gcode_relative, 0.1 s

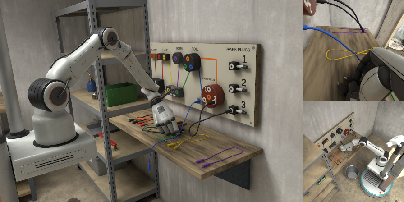R 688 54 759, 40 -13 -91, -45 -89 -7, 0, tips 24 51 153, 26 80 155, 9 61 101, -14 57 90, -30 56 81. Base. Camera -118 -1049 1315, 49 83 -26, 85 -52 -7

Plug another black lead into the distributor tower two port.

G91 G1 X0.0 Y-0.7 Z-0.6
M100 (thumb) 0.8 1.3 -0.1
M100 (index) 0.0 -1.1 0.1
M100 (middle) 0.0 -0.3 -1.3
M100 (ring) 0.1 -0.4 -0.9
